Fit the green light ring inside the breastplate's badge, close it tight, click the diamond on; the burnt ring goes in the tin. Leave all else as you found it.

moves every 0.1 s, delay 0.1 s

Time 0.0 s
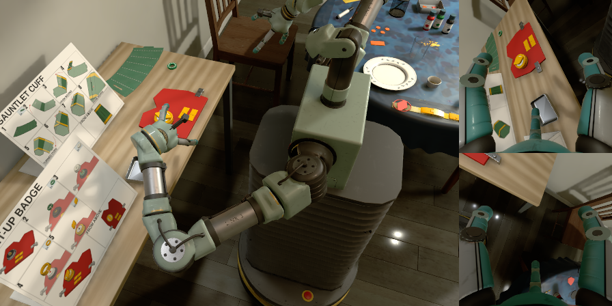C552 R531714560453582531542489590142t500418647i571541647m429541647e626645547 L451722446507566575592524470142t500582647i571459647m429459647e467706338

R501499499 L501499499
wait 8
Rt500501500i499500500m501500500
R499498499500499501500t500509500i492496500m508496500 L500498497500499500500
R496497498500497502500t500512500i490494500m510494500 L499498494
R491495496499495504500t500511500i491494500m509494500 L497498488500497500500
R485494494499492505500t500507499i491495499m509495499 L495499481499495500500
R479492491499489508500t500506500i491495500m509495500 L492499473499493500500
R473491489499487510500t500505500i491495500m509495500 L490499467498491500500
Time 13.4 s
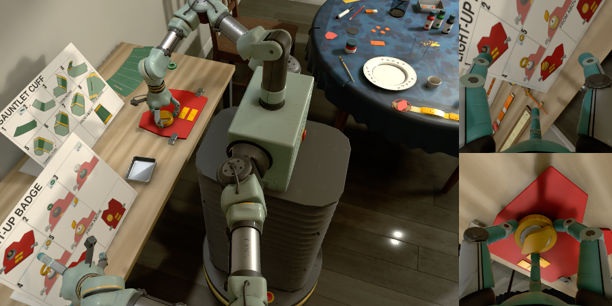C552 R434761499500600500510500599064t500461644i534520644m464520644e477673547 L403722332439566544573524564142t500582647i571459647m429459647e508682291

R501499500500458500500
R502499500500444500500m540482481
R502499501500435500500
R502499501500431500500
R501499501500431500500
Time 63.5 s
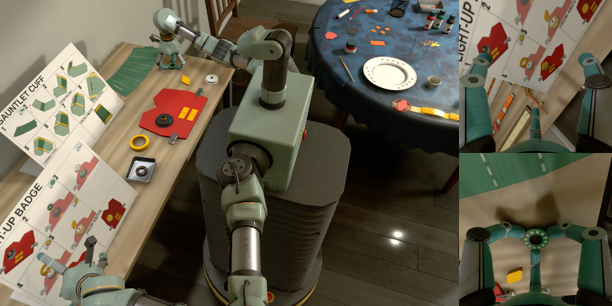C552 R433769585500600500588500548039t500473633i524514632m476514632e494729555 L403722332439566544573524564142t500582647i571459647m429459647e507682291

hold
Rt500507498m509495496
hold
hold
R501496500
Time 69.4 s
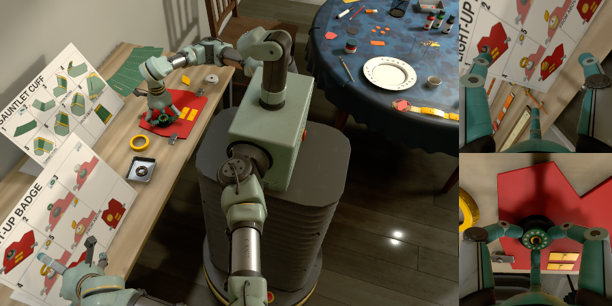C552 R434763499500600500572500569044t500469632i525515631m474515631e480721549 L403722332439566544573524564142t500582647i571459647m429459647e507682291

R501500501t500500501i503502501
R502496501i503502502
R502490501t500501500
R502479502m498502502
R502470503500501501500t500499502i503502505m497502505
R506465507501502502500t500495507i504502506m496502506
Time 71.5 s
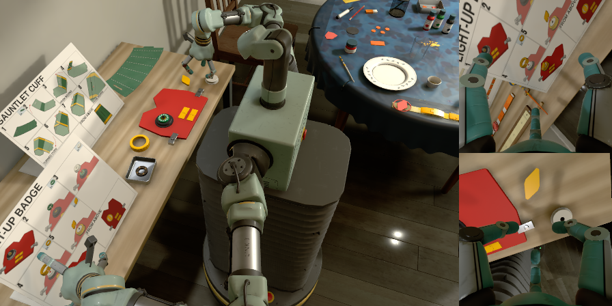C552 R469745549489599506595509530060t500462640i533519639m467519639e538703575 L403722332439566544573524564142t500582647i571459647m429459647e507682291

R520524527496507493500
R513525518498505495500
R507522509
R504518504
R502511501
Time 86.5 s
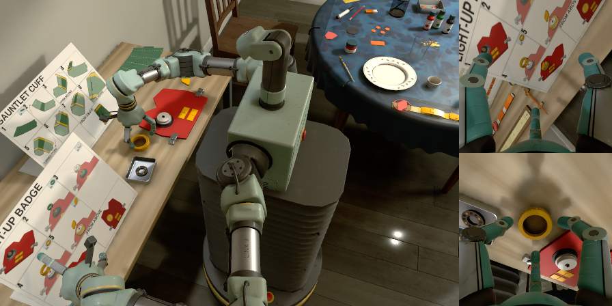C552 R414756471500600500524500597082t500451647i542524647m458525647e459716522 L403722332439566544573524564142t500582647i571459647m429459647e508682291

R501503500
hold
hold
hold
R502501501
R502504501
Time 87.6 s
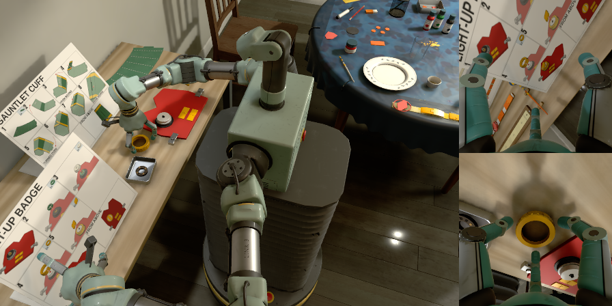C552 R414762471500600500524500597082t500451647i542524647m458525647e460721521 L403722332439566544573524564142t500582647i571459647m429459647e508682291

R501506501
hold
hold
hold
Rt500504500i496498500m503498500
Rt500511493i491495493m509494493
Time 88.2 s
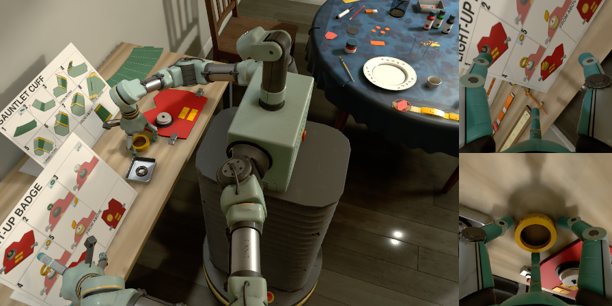C552 R414764471500600500524500597082t500451647i542524647m458525647e461724521 L403722332439566544573524564142t500582647i571459647m429459647e508682291

Rt500504499i494497499m506496499
Rt500515497i481489495m519489495
Rt500525493i471483489m530483489
Rt500530489i465480483m535480483
Rt500530488i464480481m536480481
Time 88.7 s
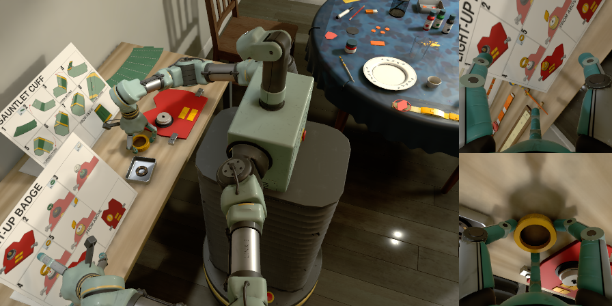C552 R414764471500600500524500597065t500460644i535520644m465520644e461724521 L403722332439566544573524564142t500582647i571459647m429459647e508682291

Rm536480482
Rt500528489i464480482
Rt500528490i465480483m535480483
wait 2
R501495500
R501490500t500527490i466480483m534480483
R501481500
R502472501
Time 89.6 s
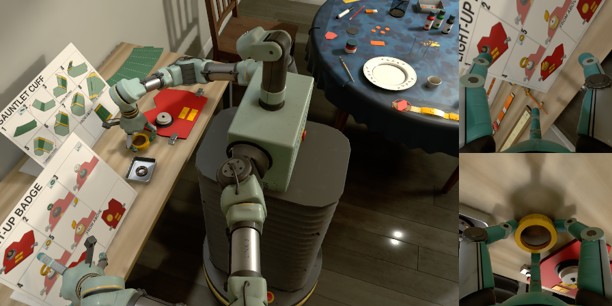C552 R414763471500600500524500597064t500461644i535520644m465520644e461723521 L403722332439566544573524564142t500582647i571459647m429459647e508682291

R503465504
R506463507
R511468515
R518475523500501500500
R525484534500502500500
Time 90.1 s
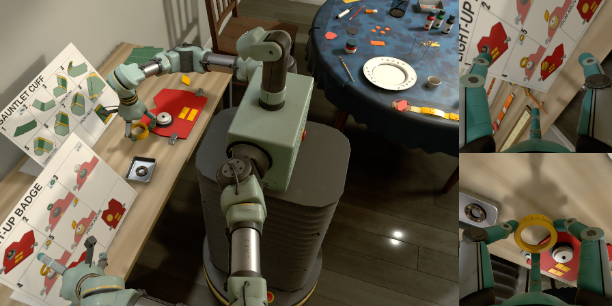C552 R416749474500600500524500597064t500461644i535520644m465520644e460711525 L403722332439566544573524564142t500582647i571459647m429459647e508682291

R531491542500503500500
R534497546t500526491i466481484m534481484e532501544
R534501545499502499500e533506540
R529506539500502499500
R522510530500502499500
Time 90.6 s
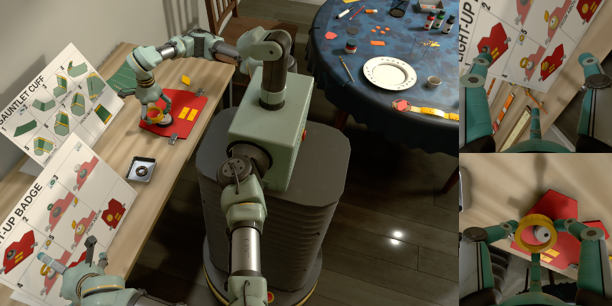C552 R429747492499600500527500596064t500461644i535520644m465521644e471708543 L403722332439566544573524564142t500582647i571459647m429459647e508682291

R515512519
R508511511
R504508505
R502504503
R502502501
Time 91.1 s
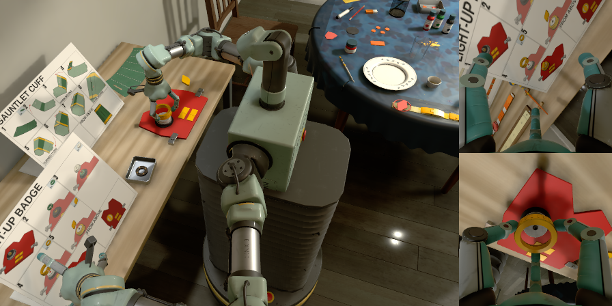C552 R434752499500600500528500596064t500461644i535520644m465521644e478712550 L403722332439566544573524564142t500582647i571459647m429459647e507682291

hold
hold
hold
R501501500500499500500
R501505500500498500500
R501510500500496500500i465482484
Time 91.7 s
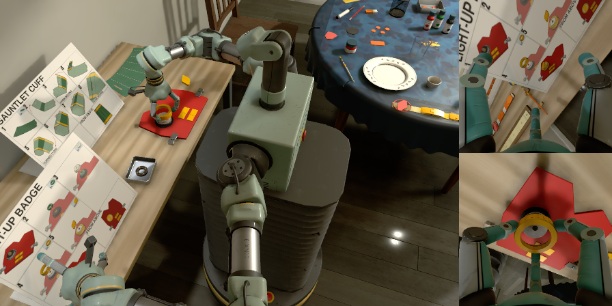C552 R434753499500600500528500596064t500461644i535520644m465521644e479713550 L403722332439566544573524564142t500582647i571459647m429459647e507682291

R501513500500494500500
R501512500500490501500
R501509501500486501500
R501506501500482501500
R501505501500480500500
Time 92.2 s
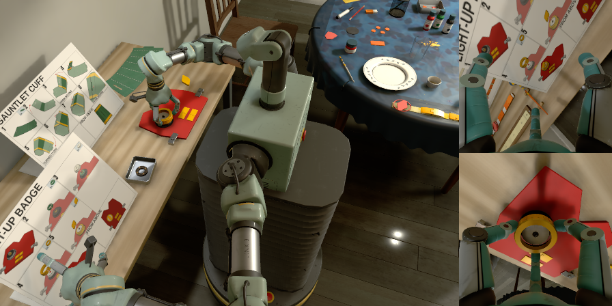C552 R434758499500600500514500599064t500461644i535521644m465521644e479719549 L403722332439566544573524564142t500582647i571459647m429459647e507682291

R501504500500479500500
R501504500500479500500
R501502501500482500500
R501502501500487500500
R501500501500492500500
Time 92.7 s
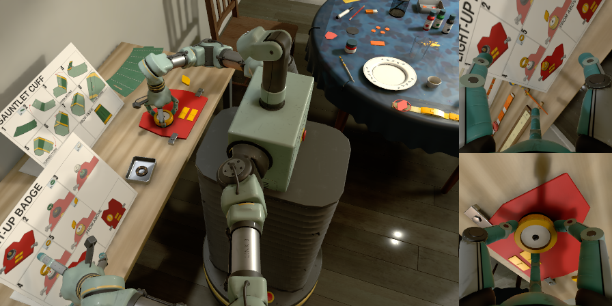C552 R434760499500600500484500599064t500460644i533522644m464519644e480723547 L403722332439566544573524564142t500582647i571459647m429459647e508682291

Ri468479484m536484484
hold
hold
R502500501500510500500t500527491i470478484m538486484e500502499
R502500501500523500500
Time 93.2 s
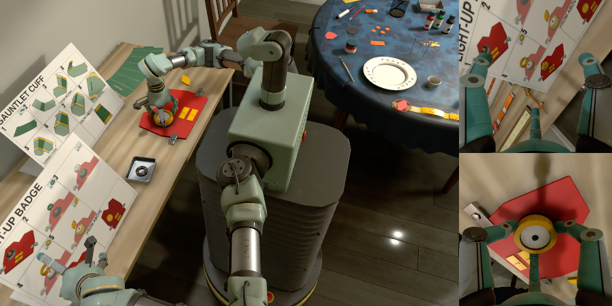C552 R434760499500600500484500599064t500460644i533522644m463519644e480724547 L403722332439566544573524564142t500582647i571459647m429459647e507682291

R502500500500542500500
R501500501500556500500i466480483m536482483
R500500501500565501500
R500500501500568501500i465482484m534480484e500482506
R501500501500568501500
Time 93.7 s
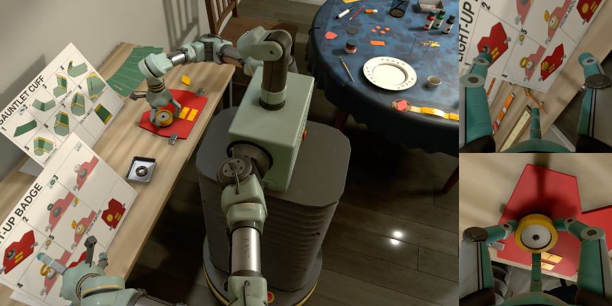C552 R434760499500600500550500587064t500461644i536520644m466522644e480718549 L403722332439566544573524564142t500582647i571459647m429459647e507682291

R501500501500568500500
R501500501500568500500
R501500501500568500500
R501500501500569501500i464482483e500482504
R502500501500569501500
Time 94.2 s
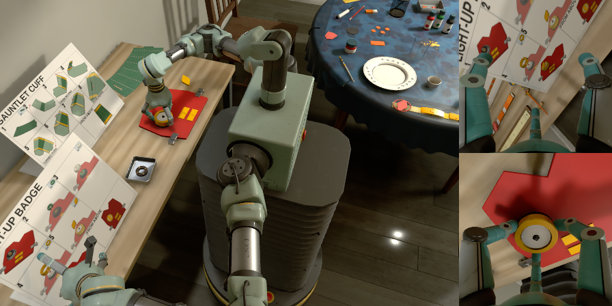C552 R434760499500600500600500503064t500461644i536520644m466522644e479709552 L403722332439566544573524564142t500582647i571459647m429459647e507682291

R502500500500568500500
R501500500500568500500
R501500500500568500500e499483501
R502500500500568500500
R502500500500568500500
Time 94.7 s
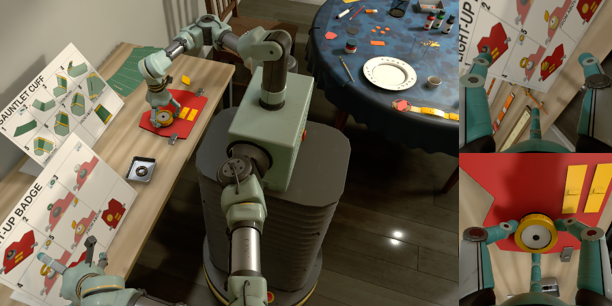C552 R434760499500600500554500416064t500461644i536520644m466521644e479701553 L403722332439566544573524564142t500582647i571459647m429459647e507682291

R501500500500568500500
R501500500500568500500
R501500499500568500500
R501500499500569500500i464482483m534480483e499485499
R501499499500569500500
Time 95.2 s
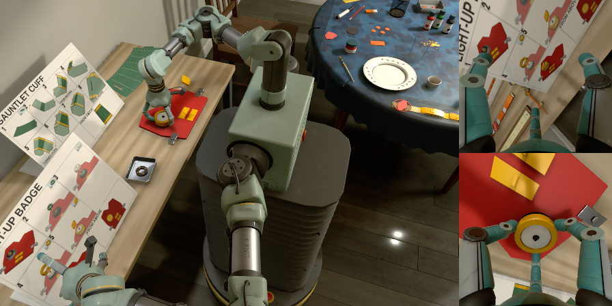C552 R434760499500600500457500410064t500461644i535520644m466521644e479692552 L403722332439566544573524564142t500582647i571459647m429459647e507682291

R501499499500568500500
R501499499500568501500
R501499499500568501500
R501499500500568500500
R501499500499568500500
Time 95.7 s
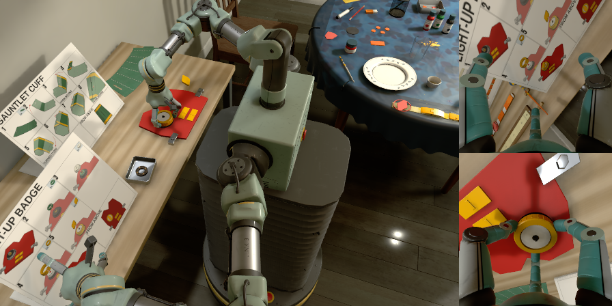C552 R434760499500600500401500490064t500460644i535520644m465520644e478684551 L403722332439566544573524564142t500582647i571459647m429459647e507682291

R500499500499568500500
R500499500500569501500
R500499500500569500500
R501499500500568500500
R500499500500566500500
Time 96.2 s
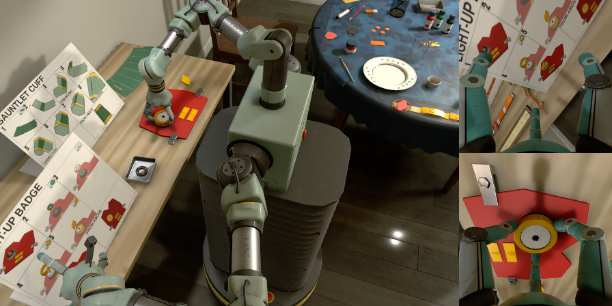C552 R434760499500600500448500586064t500460644i535520644m465520644e477674547 L403722332439566544573524564142t500582647i571459647m429459647e507682291

R501499500500557501500e498486492
R501499500500544501500t500521493i472486489m528485489
R501498500500526500500t500507499i490495498m510495498
R501498500500512500500t500499501i500500501m500500501
R500498500500504500500t500498502i501501502m498500502
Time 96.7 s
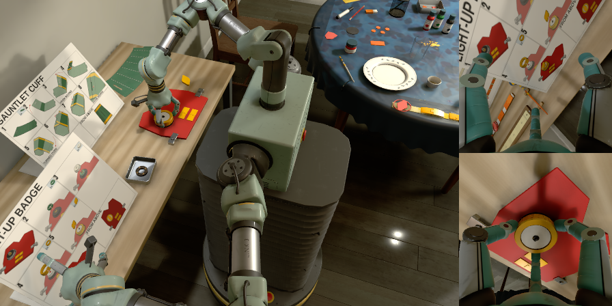C552 R434760499500600500504500600066t500460644i536521644m464521644e477669545 L403722332439566544573524564142t500582647i571459647m429459647e507682291

Rt500497502i502501502m498501502
Rt500497501i502501501m498501501
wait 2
R502499501
hold
R502499501500493500500t500498500i501501500m499500500
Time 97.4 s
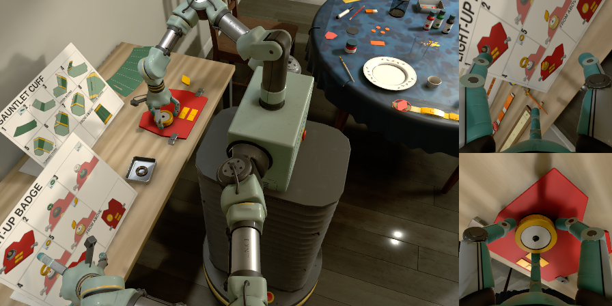C552 R434760499500600500506500600074t500456646i538523646m461523646e477669545 L403722332439566544573524564142t500582647i571459647m429459647e507682291

R501499501500482500500i502501500
R501499500500465500500t500498500m498501500
R501499501500450500500
R501499501500439500500t500499500i501500500
R501499501500434500500
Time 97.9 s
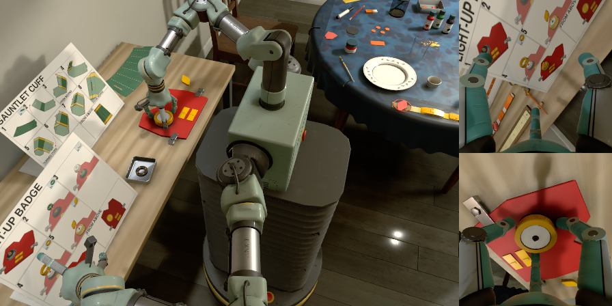C552 R434760499500600500454500589077t500453646i540524646m459524646e477673547 L403722332439566544573524564142t500582647i571459647m429459647e508682291

R501499501500432500500
R501499500500432500500
R501499500500432500500
R501499500499432500500
R501499501499432500500
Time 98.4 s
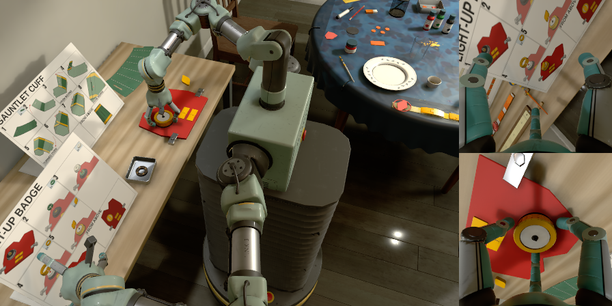C552 R434760499500600500402500518078t500453646i540523646m459524646e478680550 L403722332439566544573524564142t500582647i571459647m429459647e508682291

R502499501500432500500e501522504
R502499501500432500500
R502499500500432500500
R501498500500432500500
R501499500500432500500
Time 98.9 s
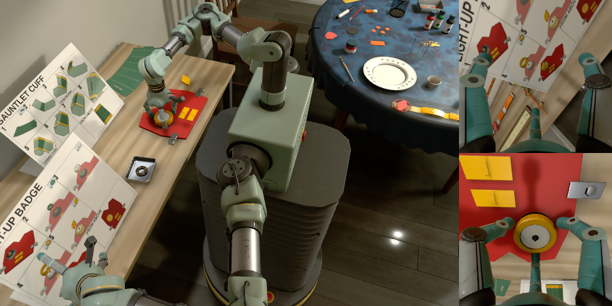C552 R434760499500600500434500425078t500453646i540523646m459524646e479689552 L403722332439566544573524564142t500582647i571459647m429459647e507683291

R501499501500432500500
R501499501500432500500
R501499501500432501500
R501499501500431501500e501524500
R501499500500431500500
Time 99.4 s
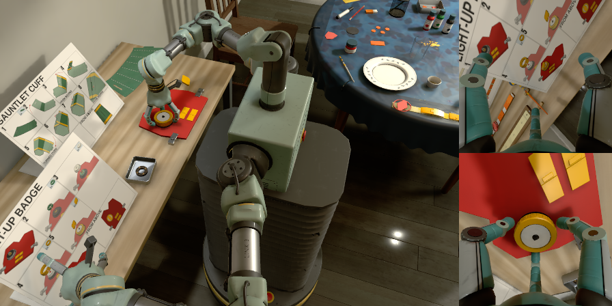C552 R434760499500600500529500404078t500453646i540523646m459524646e479697553 L403722332439566544573524564142t500582647i571459647m429459647e507683291

R501499500500432500500
R501500500500432500500
R501499501500432500500
R501499501500432500500
R501499501500432500500e500522496
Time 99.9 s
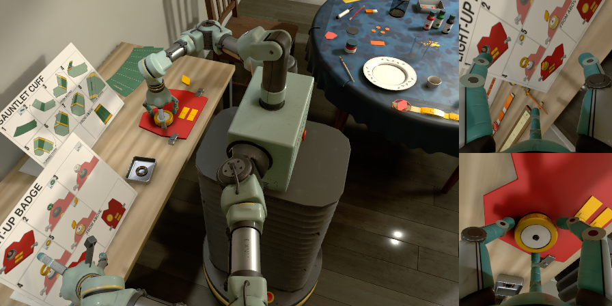C552 R434760499500600500597500476078t500453646i540523646m459524646e480706552 L403722332439566544573524564142t500582647i571459647m429459647e508682291

R502499500500432500500
R502499500500432500500
R501499500500432500500
R501499501500432500500e500525492
R501499501500432500500
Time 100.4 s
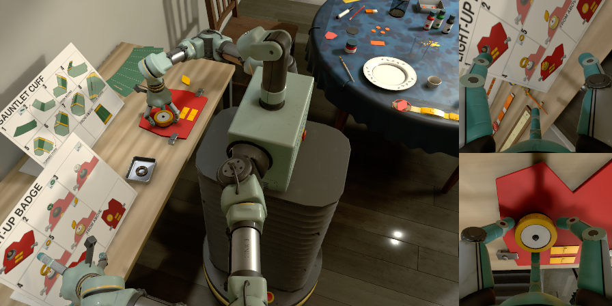C552 R434760499500600500571499570078t500453646i540523646m459524646e480714550 L403722332439566544573524564142t500582647i571459647m429459647e507682291

R501499501500432500500
R501499500500439500500
R501499501500450500500
R501499500500467500500
R501499501500483500500
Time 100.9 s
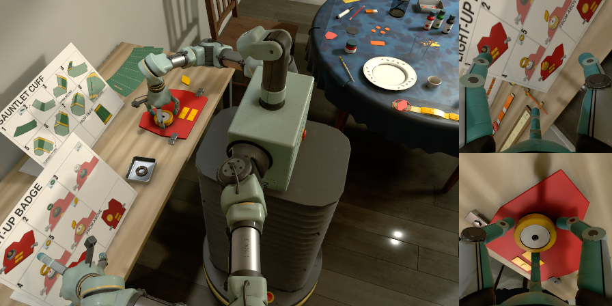C552 R434760499500600500490500599078t500453646i540523646m459524646e480723547 L403722332439566544573524564142t500582647i571459647m429459647e507682291

hold
Rt500501500i499500500m501499500
Rt500505498i496498498m504497498
hold
Rt500506495i494496494m505497495
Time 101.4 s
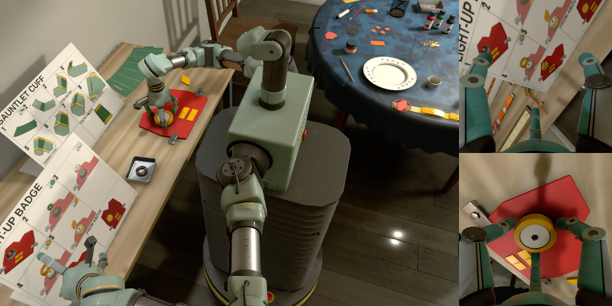C552 R434760499500600500480500598072t500456645i538522645m461522645e480724547 L403722332439566544573524564142t500582647i571459647m429459647e507682291

Rt500504500i495497500m506497500
Rt500516498i481489496m519489496
Rt500527493i469482489m531482489
Rt500529490i467480485m534481485
R501499500t500530489i465479483m535480483
Rt500531488i465479482m536480482
hold
Ri465478482m535479482
Rt500530489
R501499501500507501500
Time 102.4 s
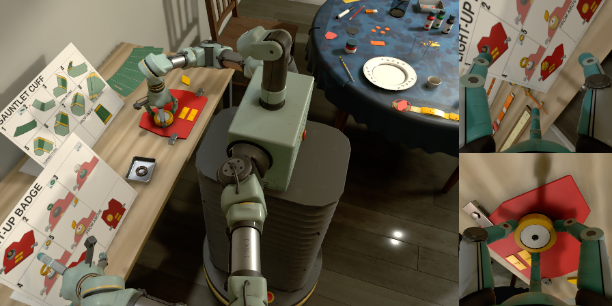C552 R434760499500600500481500598064t500460644i534521644m466520644e480724547 L403722332439566544573524564142t500582647i571459647m429459647e507682291

R501499500500518501500
R501499500500535500500
R501499500499550500500e499488504
R501499501499561500500
R501499501500566501500
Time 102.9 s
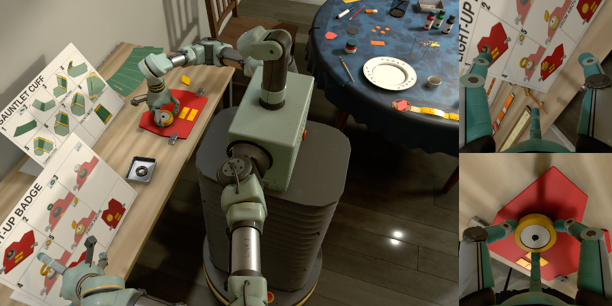C552 R434760499500600500524500597064t500460644i534521644m466520644e480720549 L403722332439566544573524564142t500582647i571459647m429459647e507682291

R501499500500568500500
R501499500500568500500e499480505
R501499501500569500500
R501499501500569501500
R501499501500568501500
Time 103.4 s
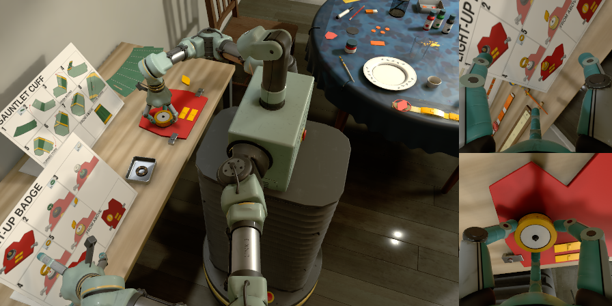C552 R434760499500600500591500541064t500460644i534521644m466520644e480712551 L403722332439566544573524564142t500582647i571459647m429459647e507682291

R501499501500568500500i466478483m534479483
R501499501500568500500e498483501
R501499501500568500500
R501499501500568500500
R501499501500569500500
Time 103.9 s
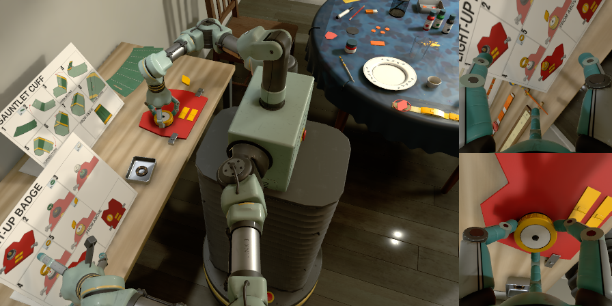C552 R434760499500600500576500435064t500460644i534520644m466520644e480702553 L403722332439566544573524564142t500582647i571459647m429459647e507682291

R501499501500569500500
R501499501500568500500
R501499501500568500500
R501499501500568500500e498484498
R501499500500568500500
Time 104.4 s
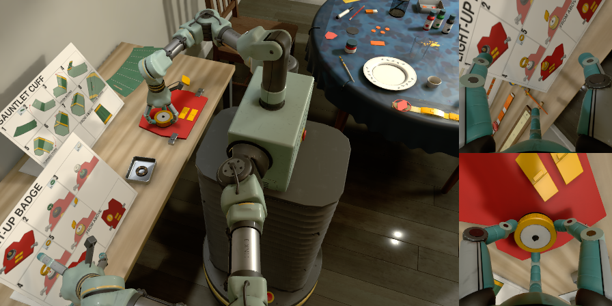C552 R434760499500600500494500400064t500460644i535521644m466520644e479695553 L403722332439566544573524564142t500582647i571459647m429459647e507682291

R501499500500568500500
R501499500500569500500
R501499500500569500500
R501499500500568500500
R501499500500568500500
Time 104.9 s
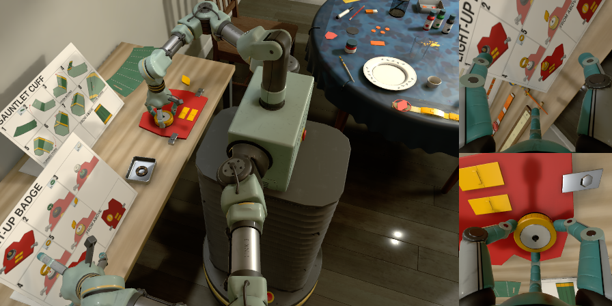C552 R434760499500600500412500453064t500460644i535520644m466520644e479687552 L403722332439566544573524564142t500582647i571459647m429459647e507682291

R501499500500568500500
R501499500500568500500
R501499500500568500500e498483494
R501499500499569500500
R501499500500569500500
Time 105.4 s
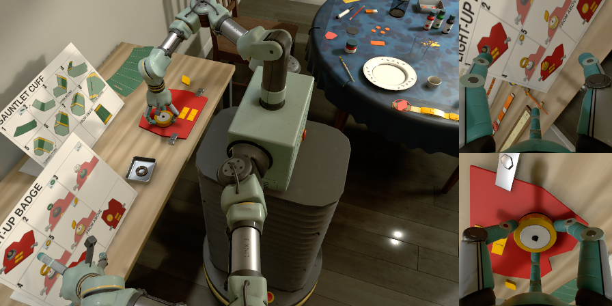C552 R434761499500600500419500559064t500460644i534520644m466520644e478677548 L403722332439566544573524564142t500582647i571459647m429459647e507682291

R501499500500568500500
R501499500500561500500
R501499500500551501500m533476483
R500499500500535501500
Ri461486483m528470483
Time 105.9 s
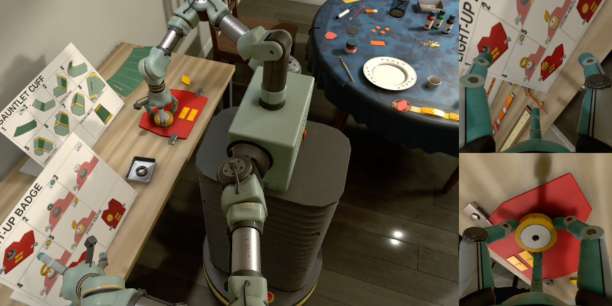C552 R434761499500600500495500600064t500460644i538513644m470526644e477669545 L403722332439566544573524564142t500582647i571459647m429459647e507682291

Ri459491483m526465483
Ri459494483m525462482
Ri458495483m524461481
Ri459495483m525462481
Rt500515496i479496494m517482493
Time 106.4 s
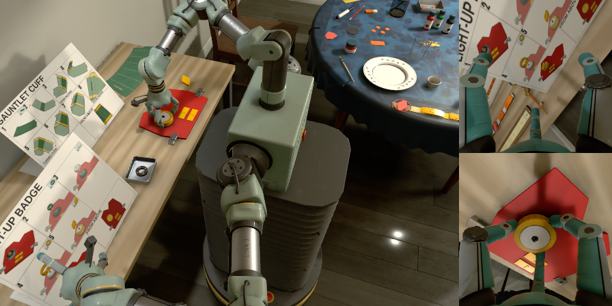C552 R433761499500600500503500600064t500460644i537511644m471528644e477668545 L403722332439566544573524564142t500582647i571459647m429459647e508682291

Rt500500501i500499500m501500500
Rt500498502i501500502m499501502
Rt500497502i501501502m497500502
Rt500497501i502502502m497500502
Rm498500501
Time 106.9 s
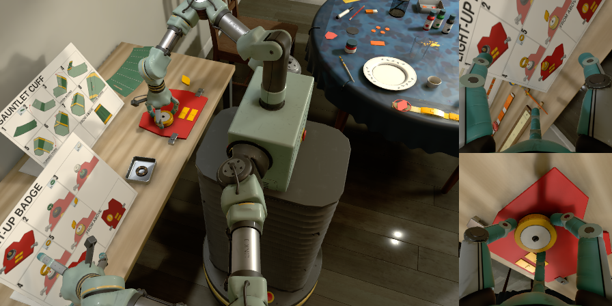C552 R434761499500600500505500600070t500457646i541511646m469531646e477668544 L403722332439566544573524564142t500582647i571459647m429459647e508682291

Ri501501500
Rt500498500i500505500m496497500
Rt500498500i499508500m494495500
Rt500498500i499508500m494495500
Ri500506500m495496500
hold
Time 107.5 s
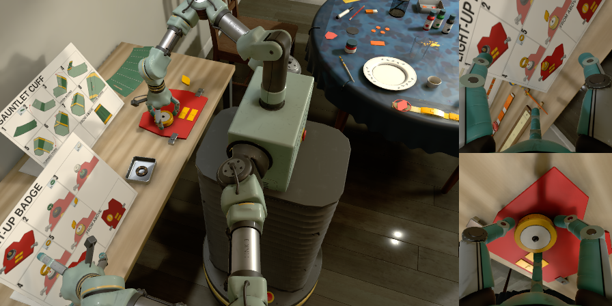C552 R434761499500600500506500600076t500454647i541520646m462526646e477668544 L403722332439566544573524564142t500582647i571459647m429459647e508682291

R501495500i500502500m498499500
R501491500t500501500i499501500m500499500
R502483502t500508494i491496492m508495492
R503476505500499500500t500512490i489494489m510494490
R505473513500496500500t500512488i490494488m510494488
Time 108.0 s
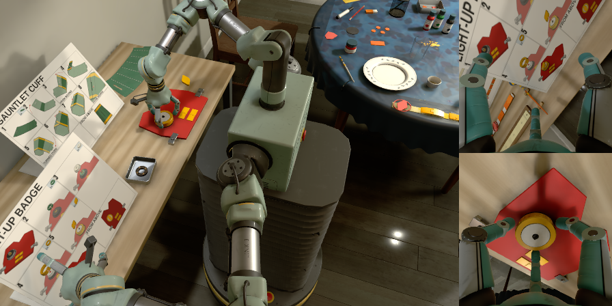C552 R434758499500600500506500600071t500456645i538522645m463522645e477667544 L403722332439566544573524564142t500582647i571459647m429459647e507682291

R507475522500492500500t500504495i496498494m504497494
R510481534500488500500i498499497m502498496e526502524
R512488545500485500500
R515494553500482500500t500502498
R516498557500480500500t500503499i498499498m502499499
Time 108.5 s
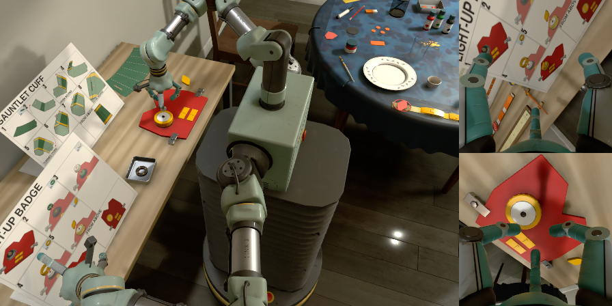C552 R436749510500600500493500600050t500465636i528516633m472516633e487664552 L403722332439566544573524564142t500582647i571459647m429459647e508682291

R517499559500479500500t500504500i494497497m506497498
R517499559500479500500t500501498i501500500m500501500
R517499560500479500500m498501501
R517499559500479499500
R516499558501480500500
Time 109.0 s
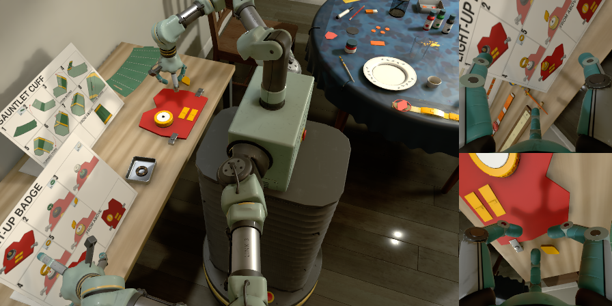C552 R443749535499600499463500593045t500469633i526515632m474515632e504672565 L403722332439566544573524564142t500582647i571459647m429459647e507682291

R516499556501481500500
R513499547501484500500
R510499534500488500500
R506499520500487500500
R504500509501483500500
